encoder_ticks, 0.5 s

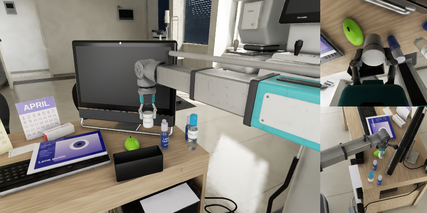R joints -12 139 139 0 -90 32, 790 163 134, 0 1 -100, -34 -94 0, 39. Torso joints 579. Camera 134 418 465, 84 -40 -38, -43 -90 -1
1908,139,139,2052,1023,2412,39,579

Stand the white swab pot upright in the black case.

1885,126,126,2051,1025,2403,30,578
